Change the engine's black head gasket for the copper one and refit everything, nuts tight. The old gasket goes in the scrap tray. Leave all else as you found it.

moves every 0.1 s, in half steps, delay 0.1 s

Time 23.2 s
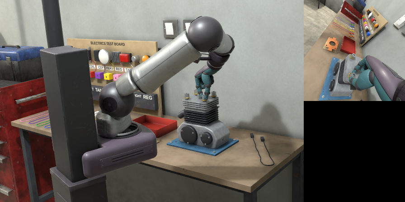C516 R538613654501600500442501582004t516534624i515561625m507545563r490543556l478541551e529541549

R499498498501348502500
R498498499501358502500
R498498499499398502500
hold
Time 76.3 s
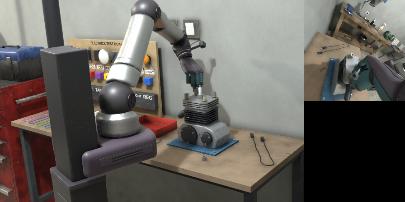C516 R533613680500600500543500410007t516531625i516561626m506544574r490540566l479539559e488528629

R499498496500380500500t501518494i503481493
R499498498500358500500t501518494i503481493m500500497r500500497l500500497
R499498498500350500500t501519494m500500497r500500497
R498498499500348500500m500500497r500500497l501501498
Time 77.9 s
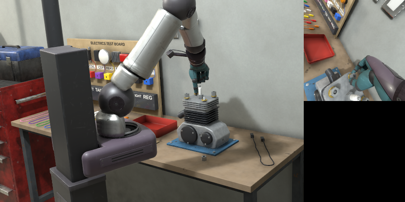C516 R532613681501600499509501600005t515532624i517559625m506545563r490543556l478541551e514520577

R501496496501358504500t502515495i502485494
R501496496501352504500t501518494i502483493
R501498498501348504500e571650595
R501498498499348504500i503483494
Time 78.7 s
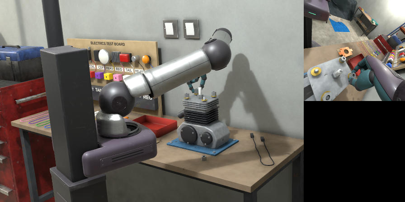C516 R533612681501600501401501511004t517533624i517560626m506545563r490543556l478541551e542563593

Ri502485494
Rt499512496i502486495
R501498498t499511496
hold
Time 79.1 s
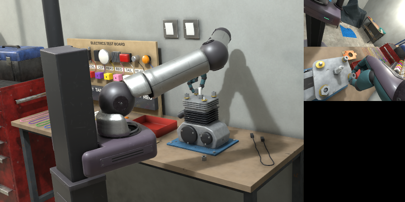C516 R532612681500600500400500499005t517533624i517559625m506545563r490543556l478541551e541564599

Rt498512496
Rt499510497i501488496
Rt499504499i500495499
R501498498500502500500t500499500i500501500
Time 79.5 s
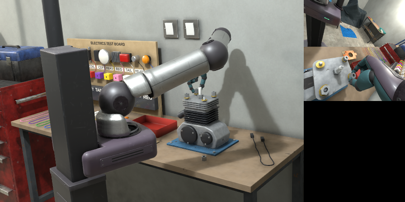C516 R533612681500600500400500499005t517533624i516560626m506545563r490543556l478541551e540564599

R499498498500516500500t500497500i500503500
R499498498500534500500t500495500i500504500e510500466
R499500496498572501500t499494500i499506499m500500503r500500503l501498502
R501498496501608502500t499496500m500499506r500498506l500498505
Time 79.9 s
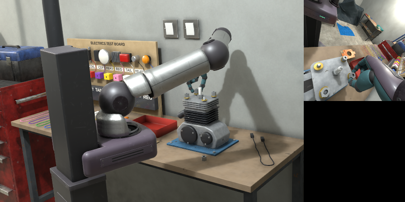C516 R533612681501600500400501509011t517529624i516564626m506545563r490543556l478541551e541564597

R500498494501634502500i499503500m500498507r500496505l501498505e502442367
R500496494502648501500m500499507r500498505l500499503
R499498496502652501500m500500505r500501503l500500502
R499498496502652501500m500500502r500501503l500500502
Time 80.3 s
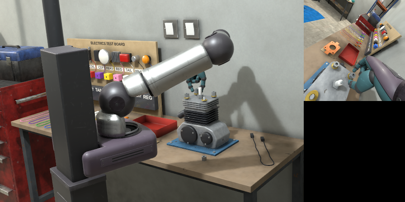C516 R533612681501600499430501571015t516526624i515568626m507543571r490540563l479539556e541556579

R497500497502648501500m500500502r500500502
R497502497502642501500l501500502
R499502496502630499500t499500501r500499501e319332565
R501498498502614499500
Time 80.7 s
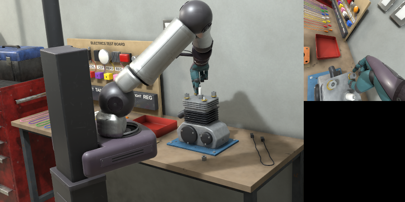C516 R532613681500600498502502600015t516526624i515568626m507543574r490541565l479539559e525530572

R503494497502600499500l500500501
R503492497501592498500
R501490498501590498500
R501490498501592498500
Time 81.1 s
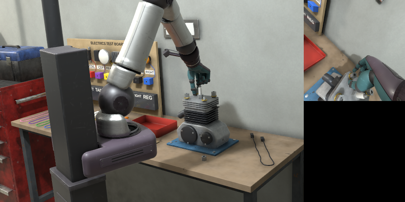C516 R533614680499600499555502584015t515526625i515568626m507543574r490540566l479539560e498512586

R501490498501594498500
R501494498501608498500
R501496498499626496500e469516579
R499496498499642496500
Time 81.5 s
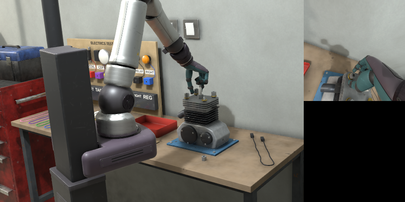C516 R533613680498600500590502544015t515526625i515568626m507543574r490540566l479539560e483509597

R499496496499650496500
R499498496498654499500
R497500495498654499500
R495500497496654501500
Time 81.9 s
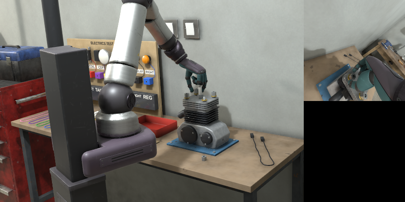C516 R533612680500600501594501465015t515526625i515568626m507543574r490540566l479539560e482514612

R493500498496650501500t500505500i500496500
R493500498496614501500t500507500i500494500e534570572
Ri500494500
R495500495499516502500t500503499i500497499
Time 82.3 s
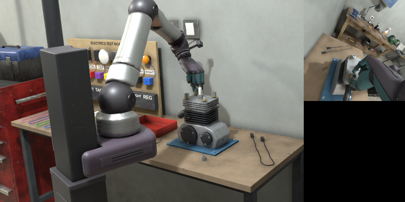C516 R533612681501600500545500411008t515531625i515564626m507543574r490540566l479539560e485526628

R497500495501478502500t501508498i501492498m500500499r500500499l500500499
R499500496501436502500t501514496i502487496m500500497r500500497l501500497
R499500496500398500500t502520493i503482493
R499498498500368500500t501520493m500500497r500500497l501501497
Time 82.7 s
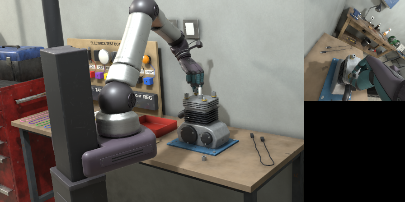C516 R533612680500600500556500417004t516533624i516560625m507544572r490540564l479539558e486526627

R499498496500354500500i503483494m500500497r500500497l501500497
R501498498500348500500m500500497l500500498
R499498496500348500500t501519493i503484494m500500497r500500497l500500498e494444392
R499498496500350500500t501517494i502485495m500500497l500500498
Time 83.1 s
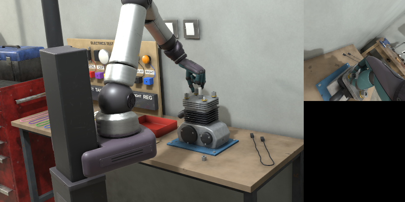C516 R533612681499600500598501481004t515533624i516559625m507544569r490540561l479539555e481515614

R499498496502356499500t501516495i502487496m500500497r500501497l500501498
R499500496502368499500t501514495i502488496m500500497l500501498
R499500496502384499500t500513496i502488496m500500497
R501500498502398499500t500511497i502490497m500501498r499501499l500501499
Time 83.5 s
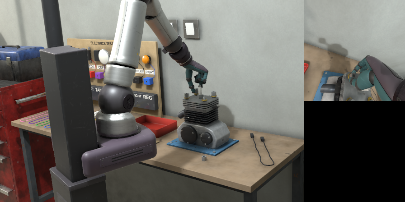C516 R533612680499600499583501556003t516534624i516561625m507544565r490541558l479540552e483509598

R501500498502406499500t500509497m500501498l500501499e608524422
R501500498502408501500i501490497r500501499
R501500498503408503500i501491497r500501499l500501499
R501498498503404503500t500510497i501489496
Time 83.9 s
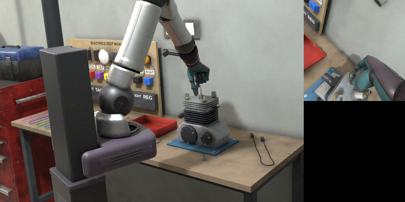C516 R532613680501600498543501590004t515534624i515561625m507545563r490542557l478541551e496511587

R501496498503394503500t501513496i502487495r500501499
R501494498503380503500t502517494i503483494
R502494499503366503500t502519493i503482493
R502496499501356504500
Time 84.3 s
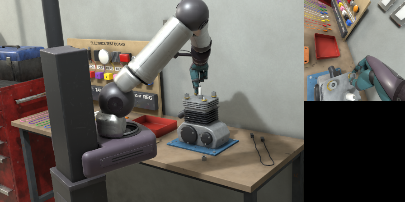C516 R532613680502600498485502599004t515533624i516560625m507545562r490543556l478542551e523528573

R502496499501350504500t501520493
R501496498501348504500e562638608
R499496498500346506500
R499498498499350504500
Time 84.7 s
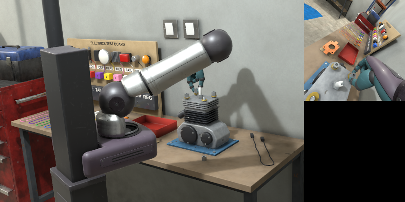C516 R533612681502600500418502557004t516534624i516560625m507545562r490543556l478542551e540554579

R499496498497384505500t499518494
R499496498497430505500
Rt499517494i503483494
R499498498499490502500
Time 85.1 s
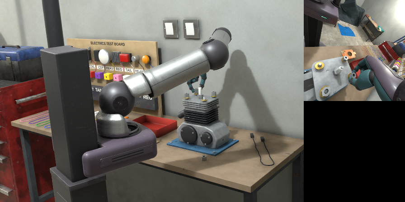C516 R533612681500600500400500501004t516534624i516560625m507545562r490543556l478542551e541563597

hold
Rt499515495i503485495
Rt498514495
Rt499509497i501491497
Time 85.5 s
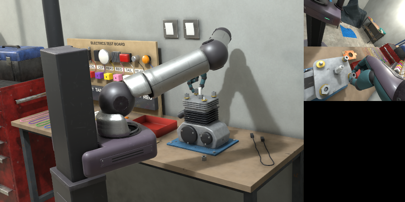C516 R533612681500600501400500498004t516534624i517561625m507545562r490543556l478542551e540564599

Rt500501500i499498500
R499498498498508501500t501498500i499502500
R499498498498520501500t500496500i499504500
R499498496498546501500t500494500i500506500m500500502r500499502l500499501e511494456
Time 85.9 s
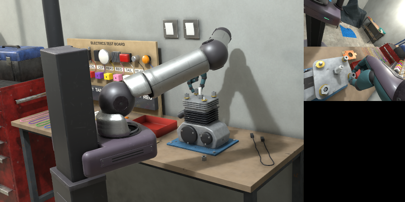C516 R533612681500600500400500500007t517532624i516562626m507545562r490543556l478542551e540564599

R499498496500584500500t499494500i499505500r500497503
R501498496500618500500t499496500m500499506r500498506l501498505
R501496496502640499500m499500506r500499504l501499504e495432365
R498498494502650501500m499499504r500500503l501499506
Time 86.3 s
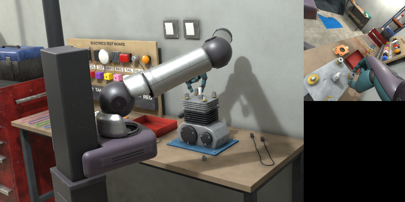C516 R533612681501600499410501543015t516526624i515568626m507544567r490540560l478540554e542560589

R499498496502652501500m500500502r500501504
R499498496502652501500m500500502r500500504l500499504
R497500497502648501500m500500502l500500502
R499502496502642499500m500500502r500500502l500500501
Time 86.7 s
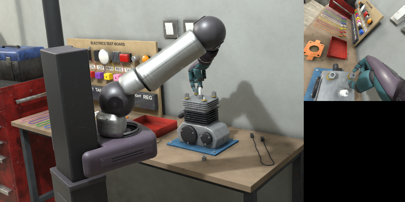C516 R533612681500600498471502596015t516526624i515568626m506544570r490540565l479539559e534542572

R499500496504626499500m500500502
R503496497503610497500m500500502
R503490497503598497500m500500502e339418586
R503490497503594497500m500500502e364448580
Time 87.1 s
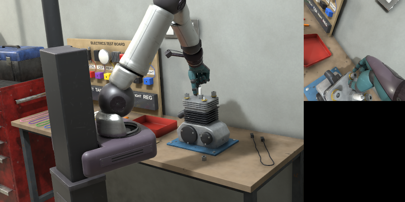C516 R532614680499600498537502593015t516526624i515568626m506543572r490540566l479539560e507516581

R501490498501594498500
R501492498501594498500
R501492498501606498500
R501494498501622498500
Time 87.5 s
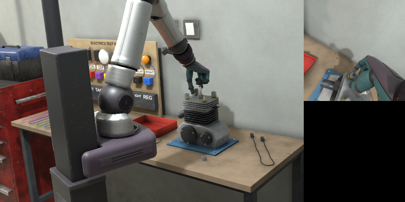C516 R533613680499600499578501563015t516526624i515568626m507543574r490540566l479539560e488509593

R501494498499640498500
R499496498499648496500
R498496499497652497500
R495498497498654499500
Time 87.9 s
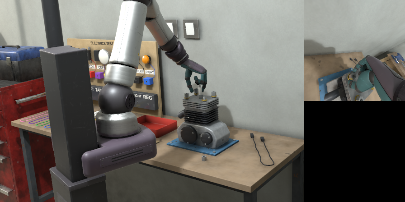C516 R533612680499600501600501494015t515526624i515568626m507543574r490540566l479539560e482511606

R495500497498654499500
R495500495498654501500
R495500497496628501500t499505500i500494500
R495500497497582503500
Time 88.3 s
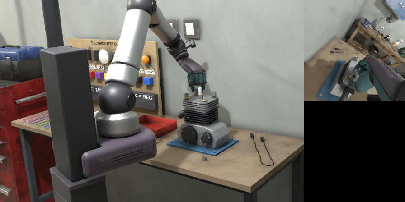C516 R533612680501600501562500421015t515526624i515568626m507543574r490540566l479539560e484521623

R495500497499532502500i501494500
R497498497499492502500t500504500i500496500
R497498497500452500500t500501499i500497499
R499498498500410500500t501508498i501491497m500500499r500500499l500500499e482452449
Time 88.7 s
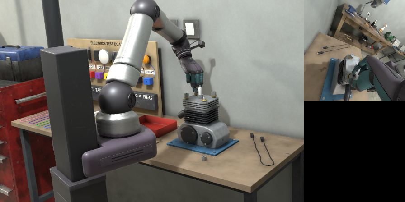C516 R533612680500600500545500411007t515531624i515562626m507543574r490540566l479539560e487527629

R499498496500376500500t502514495i503484494m500500497r500500497l500500497
R499498496500356500500t502519494i504481493l501500497
R499498496500350500500i503482493m500500497r500500497
R499498498500348500500m500500497r500500497l501501498
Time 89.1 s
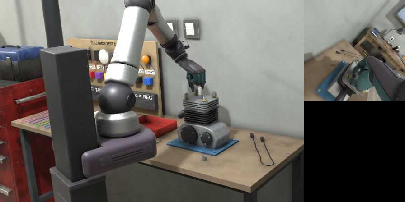C516 R533612680500600500590500456004t515532624i517559625m507544571r490540563l479539557e483518619

R499498498500350500500m500500497l500500498
R497498497502354499500m500500497r500500497l500500498
R497498497502362499500m500500497r500500497l500500498
R497498497502380499500
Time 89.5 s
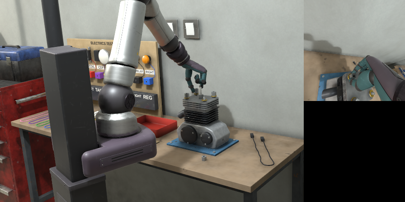C516 R533612681499600499594501535004t516532624i516559625m507544568r491540560l479540554e482510603

R499498496502394499500m500500497r499501497l500501498e572504427
R501500496502406499500
R501500496502408501500
R501500496502408501500m500501498r500501499l500501499
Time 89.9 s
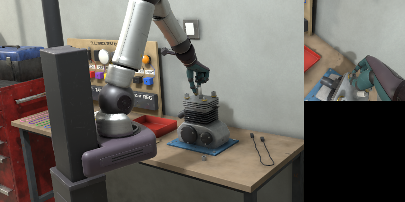C516 R533612681501600499557501582003t515533624i516560625m507544565r490541557l479541552e490509591

R501498498503406503500
R501498498501396504500
R501496498501384504500r500502499
R501496498501370504500
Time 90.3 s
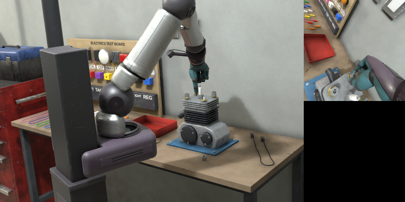C516 R532612681502600498507502600004t515533624i516559625m507545563r490542556l478542551e514520577

R501496498503358505500e643694501
R501496498502352506500
R501498498502348506500
R501498498499348504500
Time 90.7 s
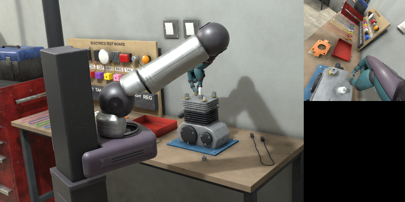C516 R533612681502600500436501577004t517533624i516559625m507545563r490543556l478542551e537547573

R499498498499346504500t499517494e509588651
R499498498499372504500
R499498498497416505500
hold
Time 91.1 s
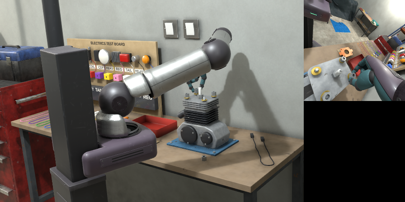C516 R533612681501600501400501510004t517533624i516560625m507545563r490543556l478542551e542563593

hold
R501498498498496501500
hold
hold
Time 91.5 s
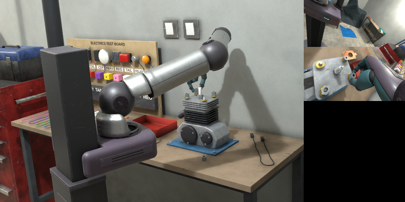C516 R533612681500600500400500499004t517533624i516560625m507545563r490543556l478542551e541564599

Rt498512496i502487496
Rt500504499i501495499
R499498498499508502500t500499500i500501500
R499498498499520502500t500496500i500503499
R499498496500556500500t500495500i500504499
R499498496500594500500t499494500i500506500m500499505r500498503l500499501e514472403
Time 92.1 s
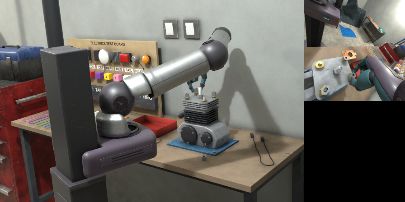C516 R533612681500600500400500502007t517531624i516562625m507545563r490543556l478542551e541564598

R500498494500624500500t499496500m500499504r500499503l501498505
R500498494501640502500m500500506r500498506l500499504
R501498496501644502500t499499500m499500506r500499504l500499503
R499498496502646501500i499500500m499500506r500500502l500500502e441378404
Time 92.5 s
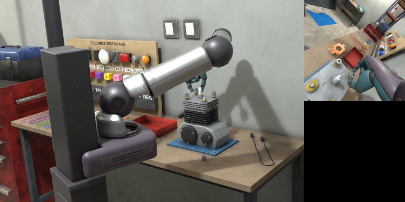C516 R533612681501600499416502555015t516526624i516568625m507544567r490542560l478540555e541557582

R497498497502644501500m500499504r500500502
R497500497502640501500m500500502l501500502
R497502497502630501500r500500502
R499500498502620499500r500500502l500500502
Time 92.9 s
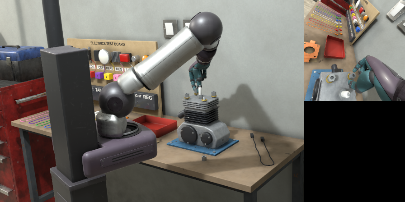C516 R533612680501600498479502598015t516526624i515568625m506543573r490541563l478540557e529535571

R501498498502610499500m500500501
R503494497503602497500
R501490498503594497500r500499501l501499501
R501490498503590497500
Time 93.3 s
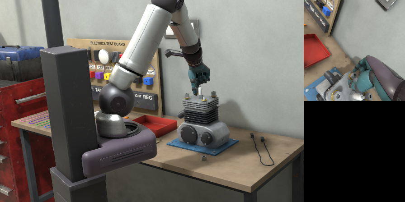C516 R533613680499600498541502591015t515526624i515568625m506543574r490541565l478540559e502513584

R501490498501596498500e403482569
R501492498501606498500
R501494498499620498500
R501494498499630498500
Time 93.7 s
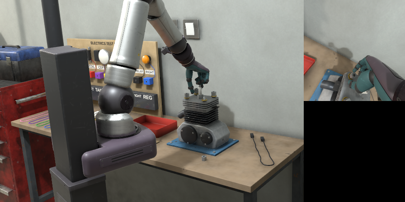C516 R533612680499600500581501559015t515526624i515568625m506543574r490540566l479539560e484509596

R501498498499638496500
R499500496499644496500
R497500497498646499500
R495500497498646499500
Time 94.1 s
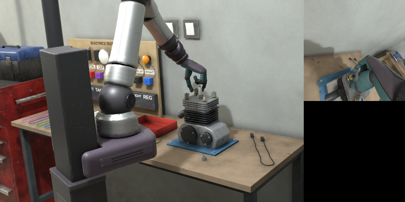C516 R533612680499600501600501490015t515526624i515568625m506543574r490540566l479539560e481512609

R495500497496646501500e532576603
R495502497496644501500
R495502497497624503500t499504500i500495500
R495502495497582503500
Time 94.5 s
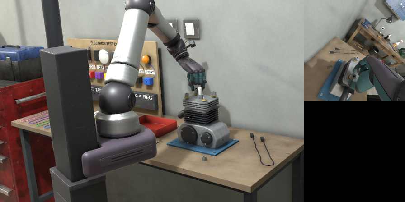C516 R533612681501600501563500422015t515526624i515568625m506543574r490540566l479539560e484523625

R495500495499538502500t500504500i501495500
R495500495499506502500t500503500i500495500
R497500497500474500500t500503500i500496500
R499500498500430500500t500503500
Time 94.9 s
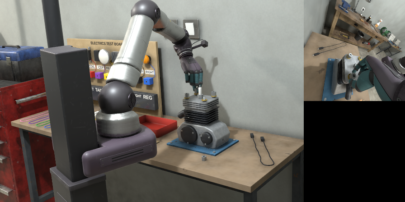C516 R533612680500600500532500405008t515530624i515563625m506543574r490540566l479539560e487528630

R499498498500390500500t500501500i500497499
R499496496500364500500t501508498i502489497m500500498r500500498l500501498e472428416
R499498496500354500500t501515495i503482494m500500497r500500497l500500497
R499498498500352500500t501518493i503481492m500500497l501500497
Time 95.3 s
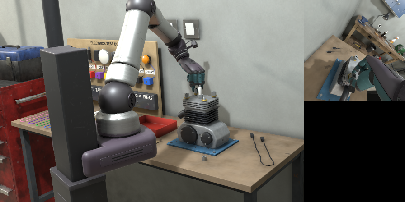C516 R533612680500600500572500430005t516532624i515561625m506543574r490540565l479539559e483521623

R499498498500350500500t501519494i503481493m500500497r500500497l501500497
R497498497500350500500i503482493m500500497r500500497
R497496497502356499500t501520493m500500497l500500498
R497498497502368499500t501518494i503483494m500500497r500500497l500500498
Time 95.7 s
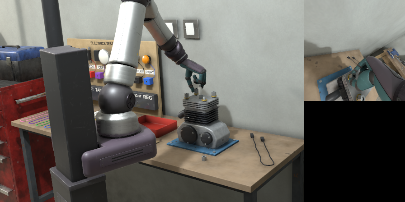C516 R533612681499600500600501504004t515532624i516558625m506543570r490540561l479539555e481511607

R499498496502382499500t501515495i503485494m500500497l500500498
R499498496502392499500t500513496i502486495m500500497r500501497l500501498
R499500496502400499500t500511497i502488496m500500497l500501498e595516423
R501500496502406499500t501510497m500500497
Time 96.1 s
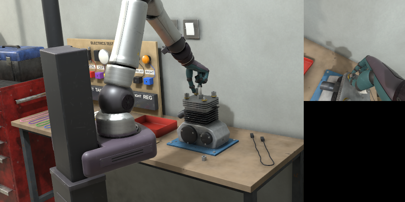C516 R533612681499600499574501567004t515533624i516560625m507544566r491540558l479539553e485508595

R501500496502404501500t501510497m500501498r499501499l500501499
R501498496502394501500
R501496498503382503500m500501499r499501499l500501499
R501494498503370503500t501512497i502486496r500502499
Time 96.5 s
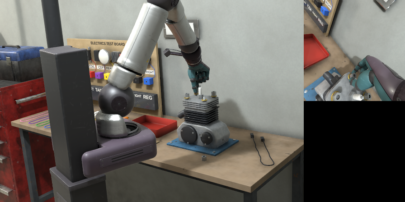C516 R532612681501600498530502595005t515533624i516560625m507544563r490541557l478541551e506515581

R503494497503360503500i502486495e676694460
R503496497503354503500t502513496
R503496495503352503500t502511497i502489496
R501498496501352504500t500509497i501492497
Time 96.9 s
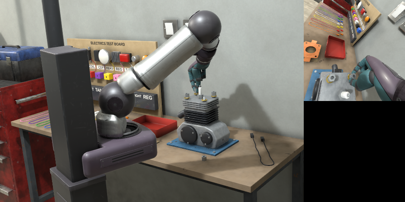C516 R532612681501600499458502591005t515532624i516559625m507545563r490543556l478541551e534542572

R501498496501350504500t499508498
R501498498499350502500e505584645
R501498498499358502500t499511497i502488496
R499498498499396502500t500512496i502486495
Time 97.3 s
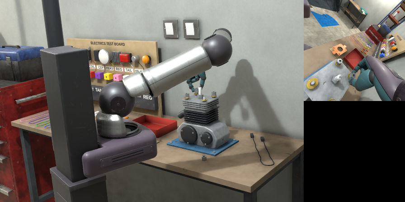C516 R533612681501600501405501532005t516532624i516560625m507545563r490543556l478541551e541560589

R499498498497440503500
hold
Rt499512496i502485495
Rt500514496i503484495
